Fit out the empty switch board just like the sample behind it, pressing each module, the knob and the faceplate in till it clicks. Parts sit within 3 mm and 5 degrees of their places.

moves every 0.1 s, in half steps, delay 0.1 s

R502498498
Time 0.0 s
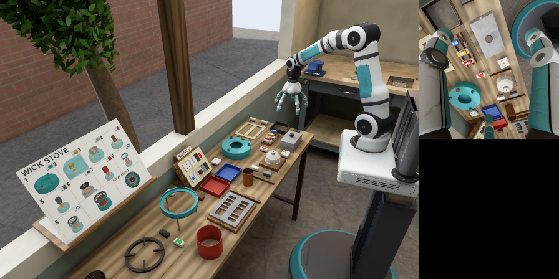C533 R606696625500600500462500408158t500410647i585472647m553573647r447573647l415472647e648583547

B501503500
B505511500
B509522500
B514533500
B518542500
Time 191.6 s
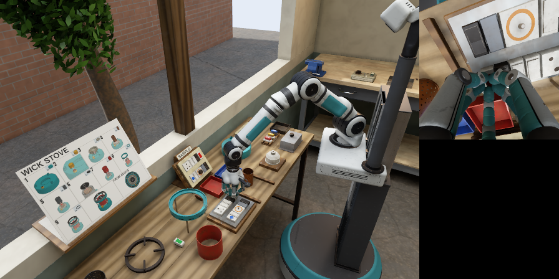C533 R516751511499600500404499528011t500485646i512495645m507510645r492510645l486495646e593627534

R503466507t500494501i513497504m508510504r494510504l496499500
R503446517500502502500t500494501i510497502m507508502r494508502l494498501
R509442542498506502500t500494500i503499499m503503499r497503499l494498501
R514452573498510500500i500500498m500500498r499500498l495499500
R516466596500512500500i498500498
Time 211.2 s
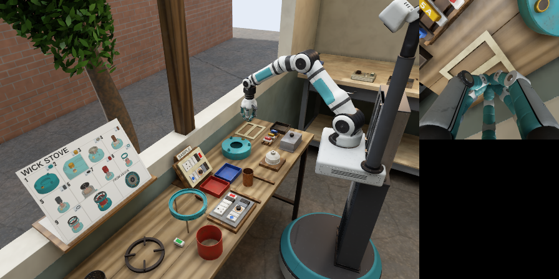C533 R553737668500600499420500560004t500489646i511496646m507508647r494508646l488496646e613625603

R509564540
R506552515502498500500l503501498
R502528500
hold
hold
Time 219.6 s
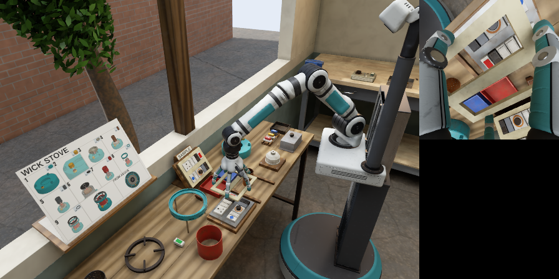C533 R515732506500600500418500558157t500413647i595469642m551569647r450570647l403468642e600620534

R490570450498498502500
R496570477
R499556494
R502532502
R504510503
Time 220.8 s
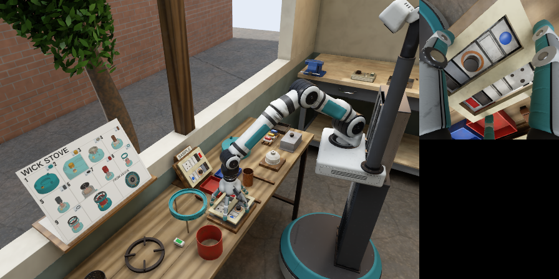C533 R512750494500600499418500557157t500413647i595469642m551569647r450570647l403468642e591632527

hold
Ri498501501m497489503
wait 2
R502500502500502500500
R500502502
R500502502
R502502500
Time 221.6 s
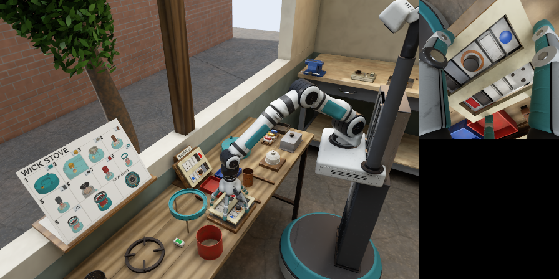C533 R512751494500600499418500558157t500412647i595469642m551569647r449570647l403468642e591632527

R504504501
R504506501
R504508501
R502508500
R502508500
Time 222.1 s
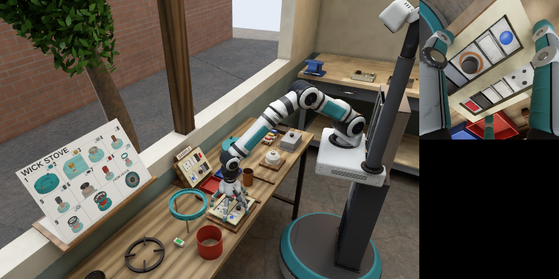C533 R512753494500600499418500558157t500412647i595469642m551569647r449569647l403468642e591633526

R502506502498500500500
hold
R502498500500500500500
hold
hold
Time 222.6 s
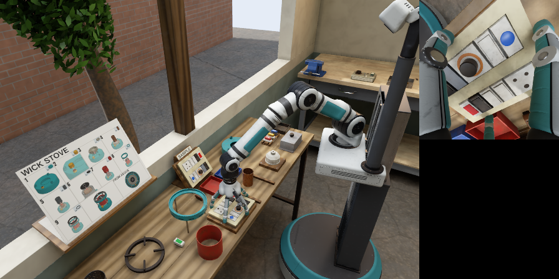C533 R512755494500600499418501558157t500412647i596469642m551569647r449569647l403468642e590634526

Rt500509502m498493502r502493502
R502496502t500502500i499500500m500499500r500499500l501500500
R502482502t500499500i500501500m500501500r500501500l501500500
R502470500i500501500m501501500r499501500l500501500
R502470500i500500501l501501501
R504482501i517494487m499499500r501498500l484495488
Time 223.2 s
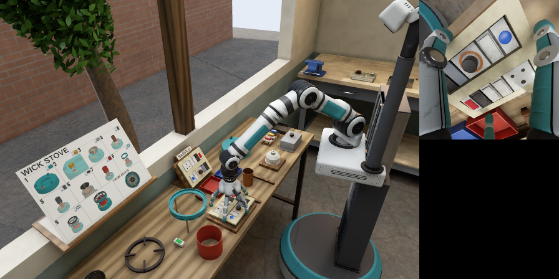C533 R512751494500600499418500558158t500411646i596469642m552570647r449571647l403469642e591632527

Rm496496500r504495500
R502498500502500500500m494494500r505493500
Rt500499500m494492500r506492500
R504498501t500501501m500501500r500500501
R504500501t500507502i502499498m499499501r501498501l501500500
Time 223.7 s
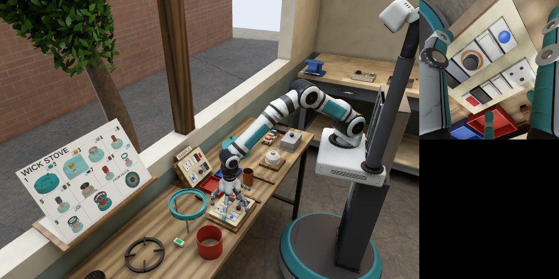C533 R512750494500600500418500558148t500411647i610464632m546564647r454563647l388464630e591632527

R504500501t500502500i503499497m499499500r501498500l499500499
R504500501t500504499m498498499r501498499
R504500501t500505499m499498499r501499499
R504502499t500509499m498498499r502498499
R504502499t500505500m498497500
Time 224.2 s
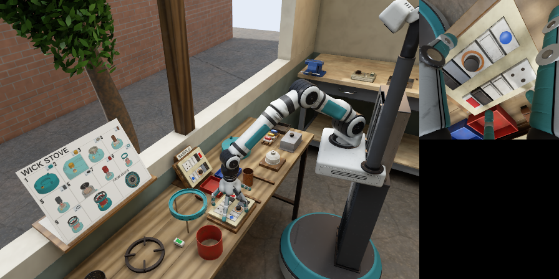C533 R512751494500600500418500558140t500419647i610464632m545562647r455561647l387464629e591632527

R504504501t500504500
R504506503t500503500
R502508502t500501500
R502510500t500503501i502500498m498496501r502497501l502500502
R504514501t500501500i503499497m501500500r500501500l501500500
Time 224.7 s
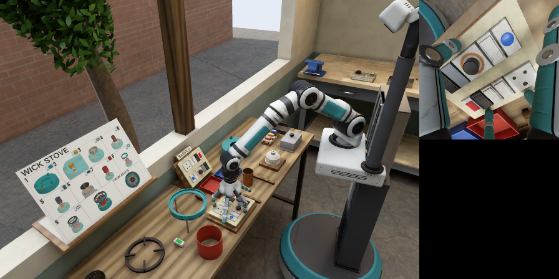C533 R512752494500600500418500558132t500424647i610464632m543559647r457559646l387464629e591633526

R504520501t500502500m499499500r501499501
R504526501t500506500i501500499m497495500r504495501l502501501
R504532501t500509501i497501502m496493501r506493501l503501503
Rt500507501i495502504m497495501r505495501l504501503
R504530503497500495500t500505501m498496501r505496501l503501502
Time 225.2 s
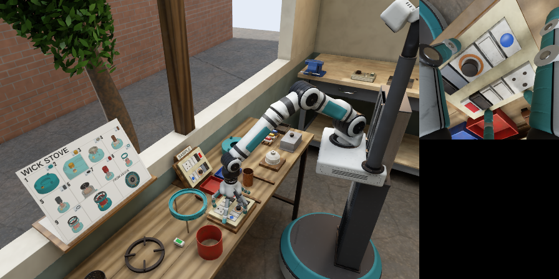C533 R512753494498600501418498558132t500424646i608465634m542559646r456559646l392465634e590633526

Rt500504501m499497501r504496501l501500501
Ri504499497m500498501r504497502l502501501
R506526503t500503501i504498497
R504506503498500498500t500499502m503502502r501502503l500500499
R502482502500500500500t500492501i504499497m507508501r495508502l494498495
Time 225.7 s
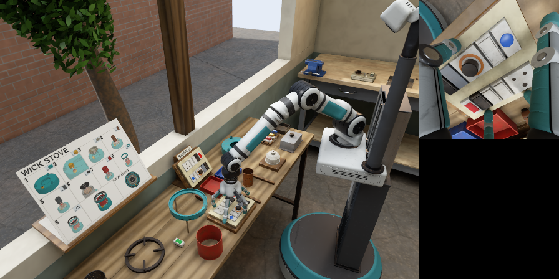C533 R512753494498600501418498558132t500424646i604466637m542560646r456559646l397467637e590633526

R500448502t500487500i504499496m508510501r493511501l491497493
R504418501t500488499i504499496m508510499r492511499l493498495
R508402499t500493499i504499496l495498496
R513400494
R516414490
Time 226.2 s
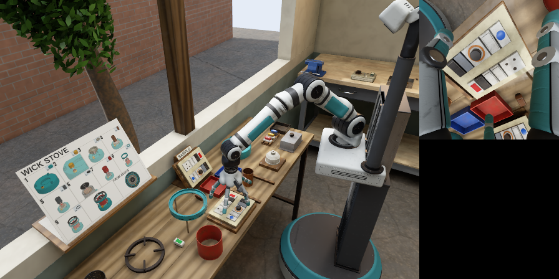C533 R513735493498600501418498558158t500410647i605466636m553572647r447573647l387463629e596626528

R516438490m500501500
R511466494i505498496
hold
hold
Ri504499497
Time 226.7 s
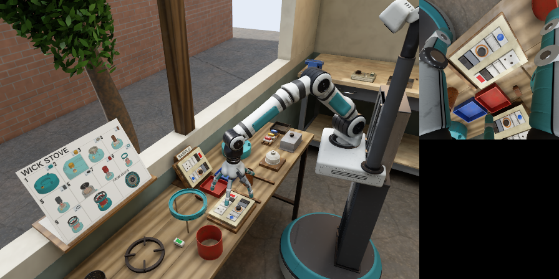C533 R515724492498600501418498558158t500410646i608465634m553573646r447573647l387463629e602620529

Ri504499496
hold
hold
hold
hold
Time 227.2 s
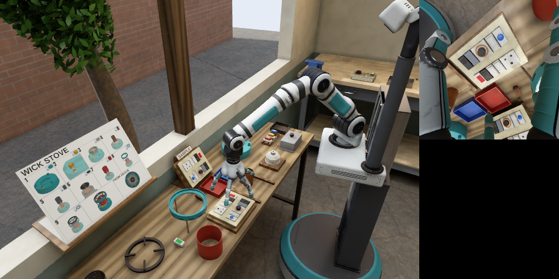C533 R515724492498600501418498558158t500410646i612464630m553573646r447573647l387463629e602620529

hold
hold
hold
hold
hold
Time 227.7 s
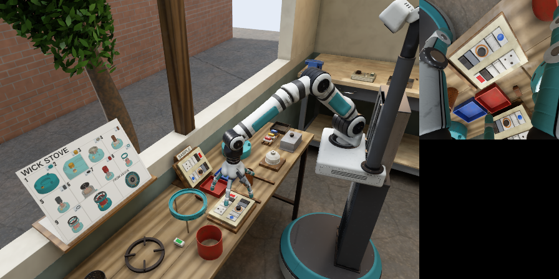C533 R515724492498600501418498558158t500410646i612464629m553573646r447573647l387463629e602620529

done
